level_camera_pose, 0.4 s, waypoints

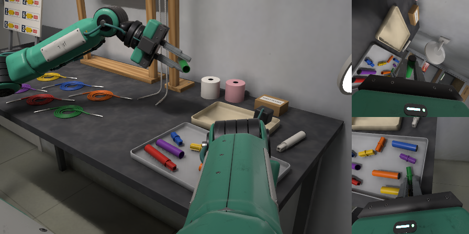R 131 415 520, 22 81 55, 92 1 -38, 12. L 17 260 818, 86 45 -23, 48 -87 8, 18. Camera 435, 0 45 89, 100 1 0
R533604380522581555592501462012 L504565454586545477548413508018

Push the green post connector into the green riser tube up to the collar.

R533603380522581555592501462000 L504565455586546478548413507000
